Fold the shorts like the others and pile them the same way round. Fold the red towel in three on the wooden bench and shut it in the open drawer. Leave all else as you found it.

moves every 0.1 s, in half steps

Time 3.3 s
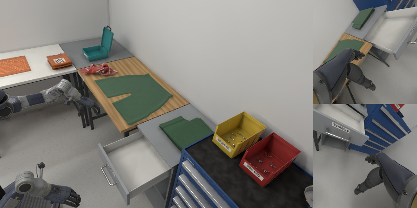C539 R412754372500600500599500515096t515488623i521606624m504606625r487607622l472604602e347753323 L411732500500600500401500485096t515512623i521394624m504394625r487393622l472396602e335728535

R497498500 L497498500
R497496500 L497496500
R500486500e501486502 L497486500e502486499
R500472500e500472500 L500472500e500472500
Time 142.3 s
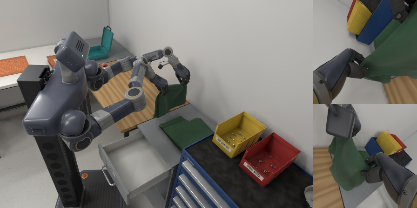C539 R524695524511599511597491479003t519545621i526564626m505562625r487558622l473557609e488651445 L561695553528593522435502576000t524454621i522437627m504441625r488446621l473444609e460675567

R515512511502498496500 L521514506
R511514507 L515514503503500495500e505504496
R506514501500498497500 L513516497502500493500
R506516495500500497500 L510516494
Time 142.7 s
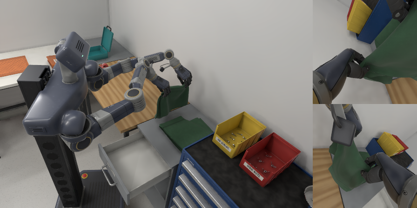C539 R527698526513599511597490479003t519545621i526564626m505562625r487558622l473557609e487654447 L565699554532592522435504576000t523454621i522437627m504441625r488446621l473444609e461676566

R508518491500500497500e505504493 L513518487501500494500
R510518484500498497500 L516520482501500494500
R515520477500498497500 L519522476501500494500
R517522473500500497500 L521524472501500494500
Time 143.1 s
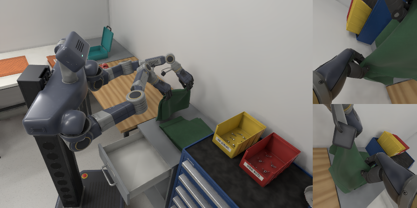C539 R530703523514598511597488479003t519545621i526564626m505562625r487558622l473557609e489655444 L568703551534591522436506576000t523454621i522437627m504441625r488446621l473444609e463680565

R518524469500500497500 L523526468499500496500
R520524468500498497500 L524524467499500496500
R522524464500498497500 L526524465501500494500
R520526462 L526526463501500494500
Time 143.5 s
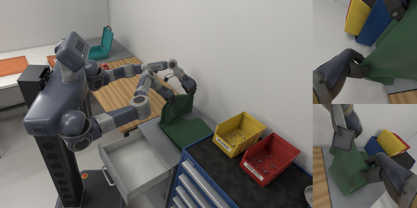C539 R536709516516598511597487480003t519545621i526564626m505562625r487558622l473557609e494658438 L574709543537590521437508577000t523454621i522437627m504441625r488446621l473444609e466683562

R520526462 L525526464501500494500
R520526462500498497500e518504469 L523526462499500493500l500501500
R520526462 L523526462
R520524462500500497500 L525524464499498496500
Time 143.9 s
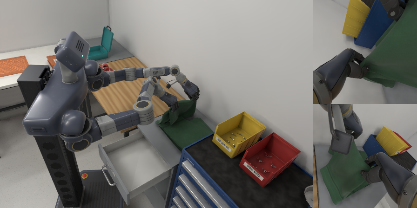C539 R542715509517598511597485480003t519545621i526564626m505562625r487558622l473557609e498659431 L580715535540589521437510577000t523454621i522437627m504441625r488446621l473445609e470687558

R519524463 L523524465501500494500e516508482
R517524465 L521524466501500494500
R514524467500498497500 L520522468499500493500
R513524468 L517522470
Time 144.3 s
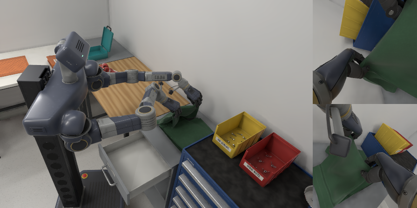C539 R546720503518598511597484480003t519545621i527564626m505562625r487558622l473557609e501661425 L584720529542588520438513577000t523454621i522437627m504441625r488446621l473445609e473689554

R513522468500498497500 L517522470499500496500
R514522467 L517522470498500494500
R513522468499498498500 L517522470499500493500
R513522468499498496500e506502479 L518522472501500494500
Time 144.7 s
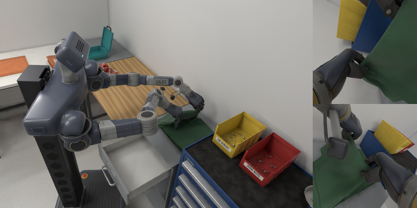C539 R551726496519598510597483481003t519545621i526564626m505562625r487558622l473557609e503664420 L588726522545587519439515578000t523454621i522437627m504441625r488446621l473445609e475692550

R513522468 L518520469501500494500
R513520468 L518520472498500494500
R513522468r500497499 L518520472498500494500
R513522468500498497500 L518522472499500493500
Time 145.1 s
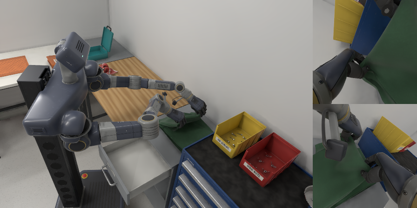C539 R554731490521597510596482481003t520545621i527564626m505562625r487557622l473557609e504665415 L593731516548586517440518578000t523454621i522437627m504441625r488446621l473445609e478695545

R513522468 L518520472
R513520468500498497500 L517520470499500496500
R514520467 L517520470498500494500
R513522468500498497500 L517520473499498493500
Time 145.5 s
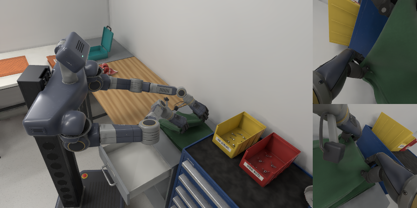C539 R558736484522597511596480482003t520545621i527564626m505562625r487557622l473557609e505668410 L597736510551585516441520578000t523454621i523437627m504441625r488446621l473445609e481697540

R513522468e503506482 L517518473499498493500
R513520468499500496500 L518518472499500493500e517500467
R514518467i493474489 L518520472
R511518470500498497500 L515516474499500496500
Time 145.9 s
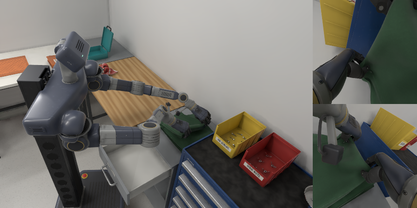C539 R562740478524597510596478482002t518546621i519565626m505561625r487556622l473557609e506668407 L600741504553583515442522579000t523454621i523437627m504440625r488446621l473445609e484697534

R506514479i496473489 L507512484499498496500
R499504490i503472489 L502502493
hold
hold
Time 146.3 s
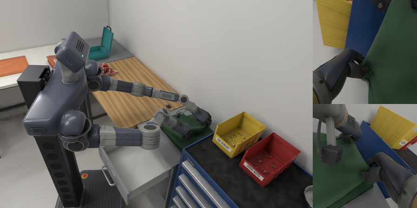C539 R563741477525596510596477483002t521546621i521565626m505560625r487555622l473557609e506669405 L601742503554583516442523578000t523454621i523437627m504440625r488446621l473445609e484698531

hold
L499496498499500498500
hold
R498502494 L501498494
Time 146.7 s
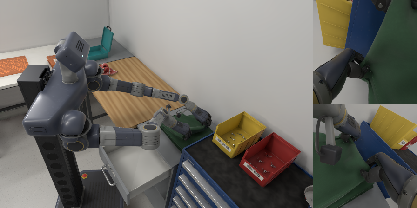C539 R563741477525596510596477483002t522546621i521565626m505560625r487555622l473557609e506669405 L601742503554583515443523579000t523454621i523437627m504440625r488446621l473445609e484698531

R500506487 L501504489
R502510483 L504506483500498497500
R503512482500502500500 L506510482499498496500
R502514480 L504510483
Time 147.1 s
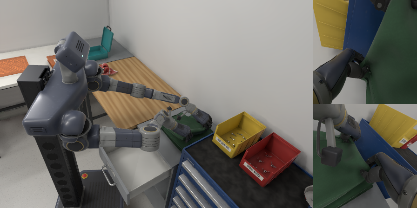C539 R565744474525596510596477482001t522546621i521565626m505560625r487555622l473557609e506671403 L603745500555582515443524578000t523454621i523436627m504440625r488446621l473445609e485699528

R502514480 L504508483499500496500
R502512483 L504508483
R503512482 L504510483
R502512480500502500500 L504510483m500510495
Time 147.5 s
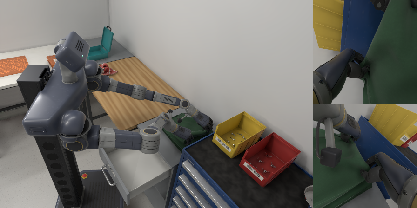C539 R566746471525596510596477482001t522546621i522565626m505560625r487555622l473557609e506672401 L604747497556581515443525578001t523454621i523436627m504440625r488446621l473445609e486700524

R503514479 L505510481499498496500
R502512483 L503510485r500501500
L499508490499500498500
hold
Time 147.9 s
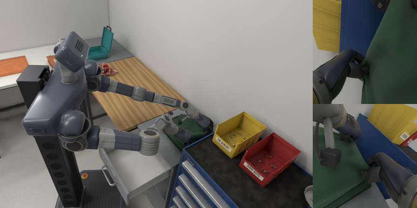C539 R566748469525596510595477481001t522546621i522565627m505560625r487555622l473557609e506673400 L605748495557581514443526578001t522454621i523436627m504440625r487446622l473445609e487700521

hold
R498502494500502500500 L499504496t499471483
R498502494500504500500t497519490i498478492m500493497r500501500l499502500 L501504494500498500500t497480490i497524491m501508496r500499500l499498500
R498502494500504500500t494500499i499489496m499498499r500505500l499506500 Lt495499500i498512496m501502499r500494500l500494500
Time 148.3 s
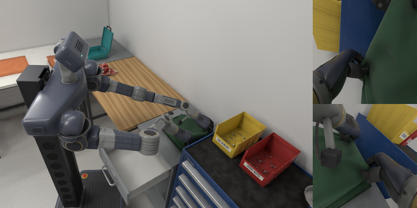C539 R567748469525596510595477479002t522546621i520565627m505560625r487556622l472558609e506674400 L605748495557581515443526578002t521454621i521436627m504439625r487445622l472444609e488699520

R498500494498504501500t493486504i500497499m499503501r500508500l500507500 L499504493t494513503i499504498m500499500r500493500l499492500
R496500493498504501500t493480504i501501499m499507501r501509500l500508500 L499502496503498500500t494520503i501498498m500494500r500490499l500489500
R498500494499504498500t493483503i500499499m500505501r500505500 L499502496t495515502i500501498m500498499r500495500l500495500
R497498497500504497500t494480501i500506499m500509500r500509500l500509500 L497500497t496522501i500492498m500490499r500490500l501491500
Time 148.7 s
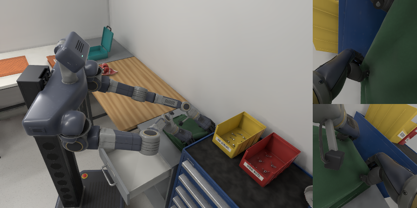C539 R567748468526596508594477476020t517530624i521566626m504566626r487565622l472566609e506674401 L606748493557581516443525578017t514468623i521436625m504435625r487435622l472434609e488699519

R496500498500504500500t494486500i500502499m500502500r500503500l500504500 L496498498t498516502i500496500m500497500r500496500l500496500
R496500498500506500500t496480499i500510499m500508500r500509500l500510500 L497498500t499523500i500490500m500491500r500491500l500490500
R499500498t497487499i500505499m500503500r500504500l500504500 L496498498500498503500t501517500i500495501m500496500r500495500l500494500
R499498498499504498500t498483499i500512500m500509500r500510500l500510500 L496498498t502521499i500491501m500491500r500491500l500490500
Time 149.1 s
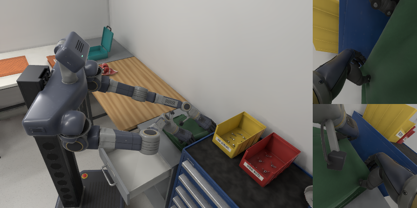C539 R567747467527596508593476473044t513515623i521575624m504573626r487573622l472575609e506674402 L607747493556581517442524578044t512485623i521427625m504426625r487426622l472424610e489698518

R497498497499504498500t499486499i500508500 L496498498t503517499
R497496500500504500500t500485499i500508501m500509500r500509500l500509500 L495496497t504517499i500492500m500492500r500492500l500492500
R497496500500504500500i500503500 L495496497
R497492500500504500500t501493500 L496494495501498502500t505509500r500496500
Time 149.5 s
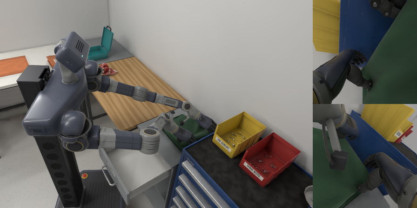C539 R567747467527596506592476470066t513501623i521583625m504582626r487583622l472585610e506674402 L607746493556581518441523578066t513499623i521418625m504418625r487418622l472415610e489697518

R499488498500504500500t501498500e501492507 L496490495t504504501
R499482498t501501501m500501500e501488504 L495482494t504501501i500499500
R499476498499502498500t501504501i500500501e500486500 L495474494t503497501
R497470497t501507501 L495468491501498502500t502495500
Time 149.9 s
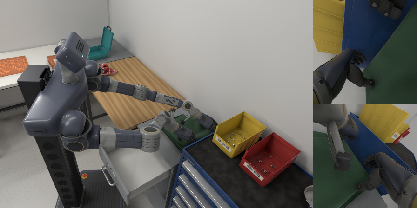C539 R567743467527596506592476468066t514502624i521583625m504583626r487583622l472585610e506671403 L607744492555582518441522577068t517500624i521417625m504417625r487417622l472415610e490696519

R495468497500502500500t501508501 L495466491t499492500
R496466495 L495464491t497492500
R497466497500502500500 L493464495501498502500
R495464497500500500500t500502500 L490462498500496503500t499496500
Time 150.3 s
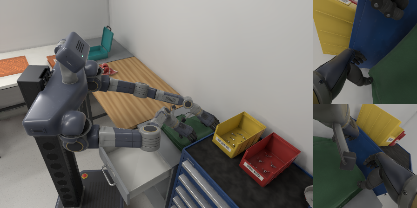C539 R566736467527596505591476467059t515510625i521583626m504583626r487583622l472585610e506668401 L607736491553582520439520577059t515491624i521417625m504417625r487417622l472415610e490692521

R490460498501496502500e500474487 L486458499498494504500e502474522
R482456497501494504500e499468483 L478454502499492506500
R477454498501492504500 L473452505501492504500
R477456498500494503500 L470454507500492503500
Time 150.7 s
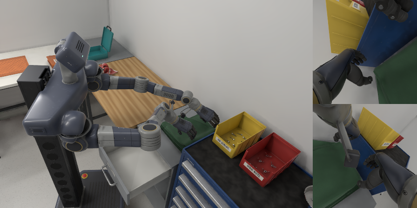C539 R563726466525597507593478471058t515511624i521583626m504583626r487583622l472585610e506662397 L603726492549584523434519573057t515489624i521417625m504417625r487417622l472415610e490687529

R476460499500494503500 L471456509498492504500
R474462501500490503500 L469462513497490505500
R473468499498484504500 L466464515495488507500
R470470499498482504500e495476478 L463464518494486508500
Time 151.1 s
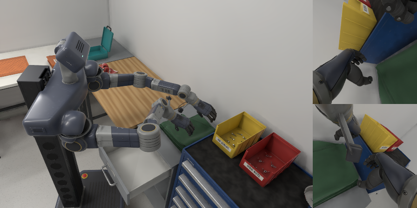C539 R558719466522597508596480480058t515511624i521583626m504583626r487583622l472585610e505657393 L596718495544586524428518567057t515489624i521417625m504417625r487417622l472415610e487683536

R467470501498484504500e493472480 L461466522495486509500
R464470501498484504500 L458466527495486509500
R462472501498484504500 L453466531494486508500
R462474501498484504500 L450468534494486508500e475486539
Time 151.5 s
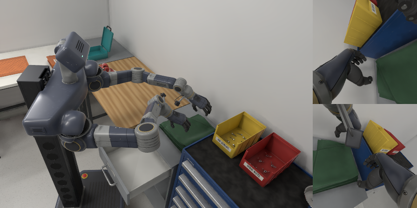C539 R550713467518598509598483492058t515511624i521583626m504583626r487583622l472585610e503652388 L587711501536590525420516558057t515489624i521417625m504417625r487417622l472415610e483680545

R460474502497484505500 L447468539494486508500e474482540
R456476503498484504500 L442470543495486509500e469484541
R453478503498484504500 L439472546496486508500e466488541
R450480503498482504500 L436472548495486507500e464488541
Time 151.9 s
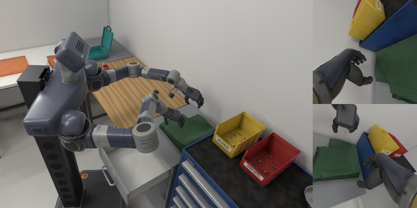C539 R540708468514599510599486504058t515511624i521583626m504583626r487583622l472585610e502648384 L574705511529593525413514548057t515489624i521417625m504417625r487417622l472415610e476677555

R450480503498484504500 L434474552494486508500
R446482504497484505500 L432474556494486508500
R446486504497484505500e494486492 L429476559495486509500
R441488505498484504500e494486492 L425478563495486509500
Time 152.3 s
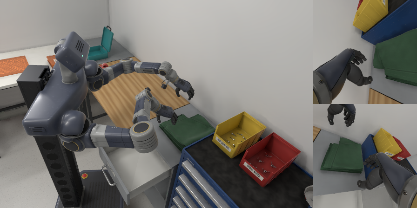C539 R529704469509599509598489517058t515511624i521583626m504583626r487583622l472585610e500644382 L559700524520595523408511538057t515489624i521417625m504417625r487417622l472415610e464675564

R444490505498484504500e499502493 L427480559494488508500
R464492501e503512495 L453488537497492505500
L483496511
hold
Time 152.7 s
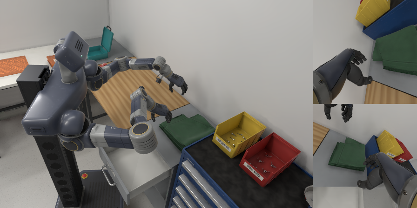C539 R522703470507599509597491523058t515511624i521583626m504583626r487583622l472585610e500645381 L551698531517596522406509533057t515489624i521417625m504417625r487417622l472415610e456675570

hold
R497500500500498500500
hold
R496498498500500500500 L496496498
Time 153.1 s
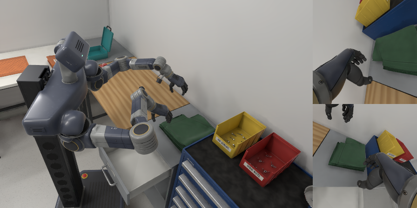C539 R522703470507599509597491523058t515511624i521583626m504583626r487583622l472585610e500645381 L551698531516596522406508533057t515489624i521417625m504417625r487417622l472415610e456675569

L497496497
hold
L497498497
hold
hold
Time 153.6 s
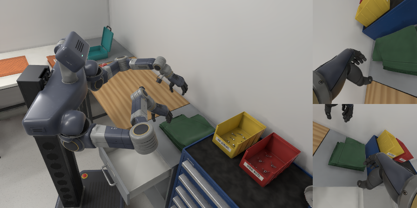C539 R523703470507599509597491523058t515511624i521583626m504583626r487583622l472585610e500645381 L551698530516596522406508533057t515489624i521417625m504417625r487417622l472415610e456675569

B497503502
B488512508
B476522515
B467530520
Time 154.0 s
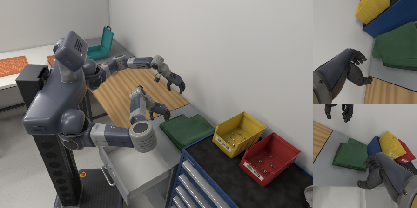C539 R518704475506599509596492525058t515511624i521583626m504583626r487583622l472585610e496645387 L545699536515596523405508531057t515489624i521417625m504417625r487417622l472415610e447675575

B465532521
B470528519
B481519513
B493508505
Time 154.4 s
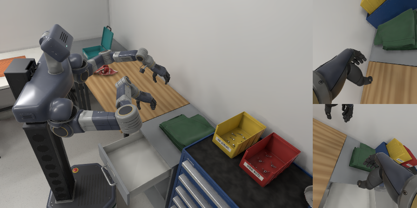C539 R500703494507599509595491530058t515511624i521583626m504583626r487583622l472585610e486645403 L523698557515596522404509526057t515489624i521417625m504417625r487417622l472415610e427675587

B499505502
B499510506
B496520511
B494528515
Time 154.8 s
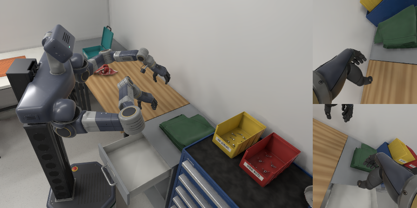C539 R500704498505599510594492532058t515511624i521583626m504583626r487583622l472585610e485645409 L523698561514596524403508524057t515489624i521417625m504417625r487417622l472415610e423675593

B492536518
B490542521
B489548523
B488552526
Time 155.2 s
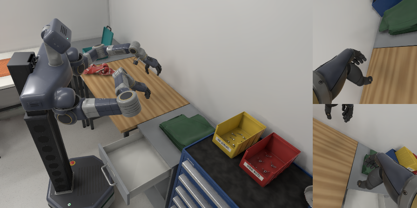C539 R489703523506599510592491538058t515511624i521583626m504583626r487583622l472585610e481645432 L507698588513596524402508518057t515489624i521417625m504417625r487417622l472415610e408675611

B487556529
B486560531
B485563532
B485564533
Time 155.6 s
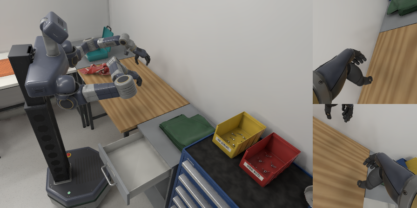C539 R473703556505599510588491546058t515511624i521583626m504583626r487583622l472585610e473645465 L485698622510596525401508509057t515489624i521417625m504417625r487417622l472415610e383675637

B485565534
B485565533
B485564532
B485561531
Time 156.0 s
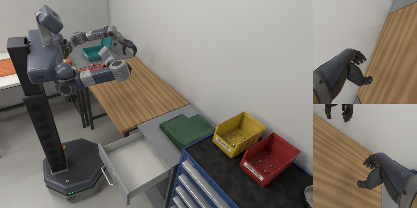C539 R451703591504599510583491555058t515511624i521583626m504583626r487583622l472585610e461645500 L457698658508596526400508499057t515489624i521417625m504417625r487417622l472415610e354675662

B486558530
B488554528
B489550526
B490545523
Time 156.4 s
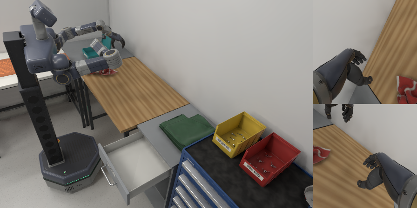C539 R430703619503599511578491562058t515511624i521583626m504583626r487583622l472585610e447645529 L429698686506596527401509491057t515489624i521417625m504417625r487417622l472415610e327675681

B491538519
B493531516
B495524513
B497517509
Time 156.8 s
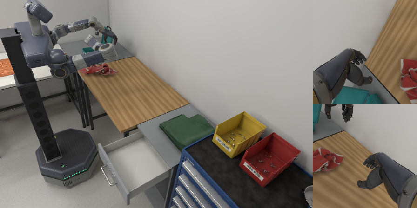C539 R417703633502599511575491565058t515511624i521583626m504583626r487583622l472585610e438645545 L414698700505596527401509486057t515489624i521417625m504417625r487417622l472415610e311675691

B498509504
hold
hold
hold
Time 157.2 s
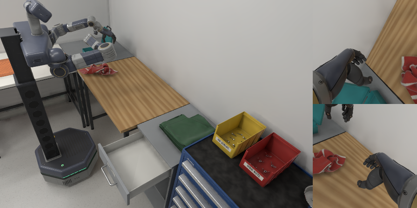C539 R414703637502599511574491566058t515511624i521583626m504583626r487583622l472585610e437645547 L410698703504596527402508485057t515489624i521417625m504417625r487417622l472415610e308675693

hold
hold
hold
hold
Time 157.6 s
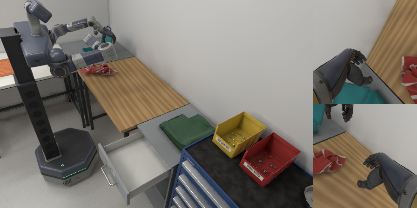C539 R414703637502599511574491566058t515511624i521583626m504583626r487583622l472585610e437645548 L410698704504596527402508485057t515489624i521417625m504417625r487417622l472415610e308675693

hold
R500502503499496498500t500501500m500499500l501499500 L486502496t500498500i500501500r500501500
R497506513496492498500t500505500i500498500m500498500r500499500 L473508496497498500500t500499500i500501500r500502500l500501500
R497510518494488499500t500501500m500499500 L465512498497496500500t500495500i500502500m500501500
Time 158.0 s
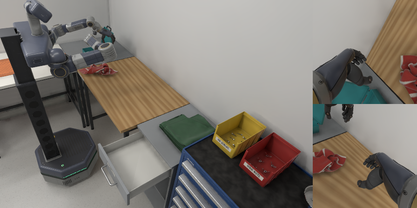C539 R414704638502600510572492568056t515512625i521583626m504582626r487583622l473585610e437646549 L407699703504596526402508484056t515488624i521418625m504417625r487417622l472415610e305676693

R497510521496488498500t500505500i500498500m500498500r500498500l500499500 L460514499497496500500t500498500i500502500m500503500r500502500l500502500
R498512523495486497500t500499500m500499500 L456518497497496500500t500494500i500503500m500502500
R498514525493484498500t499500500l500498500 L455518496497496500500t499500500m500502500r500502500
R496514527493484498500t500499500i500499500m500499500 L452520496496496501500t500497500i500502500l500501500e458512491
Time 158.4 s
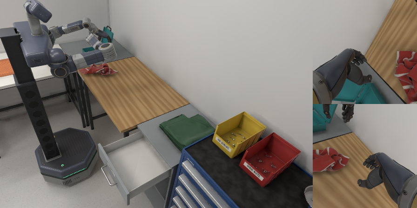C539 R414707644503600505564494576052t515514625i521581626m504581626r487581622l473583610e436648553 L398703703504597524402508481049t515484624i521420625m504420625r487419622l472417610e297681691

R496514527492484496500i500500499r500499500 L451520494496496501500t500501500i500501500m501500500r500502500l500502500
R493516529492482496500t500505499i500498499m500498499e490508532 L448522491496496501500t500496500i500502500m500501500
R491520533492482496500t500501500i500498500m500499500r500498500l500499500e490510532 L447526490496496501500t500501500i500501500m499500500r500502500l500502500
R491522533492482496500t500504500i500497500m500498500e490514532 L447528490496496501500t500496500i500502500m500501500r500501500
